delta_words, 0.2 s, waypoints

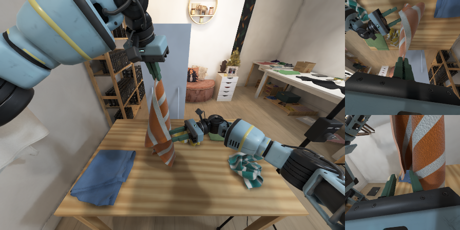R 3 368 372, -96 11 -26, -26 0 97, 36. L -54 117 409, 18 90 41, -94 3 34, 3. Base. Head -3 34. Camera 920, 0 57 82, 100 0 0

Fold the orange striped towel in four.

R left 16 down 1 near 5 tipaway 0 L tipaway 0 close 3 B500500500
